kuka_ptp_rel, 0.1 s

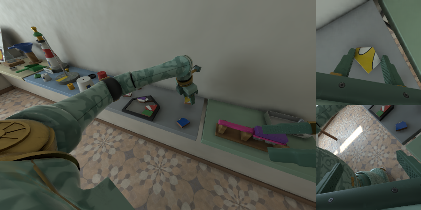R joints 72 32 -31 116 -106 106 -32, 434 -54 229, -19 80 -57, 92 -6 -40, 110. L joints 82 38 -60 87 95 -99 45, 658 211 52, 34 -17 -93, -45 -89 0, 53. Torso joints 198. Camera 196 51 435, 57 46 -68, 62 -78 0

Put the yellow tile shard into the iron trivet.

L: PTP_REL {A1 -1.26, A2 4.37, A3 1.11, A4 3.69, A5 1.75, A6 0.28, A7 -1.63}
L: GRIP(48.1)
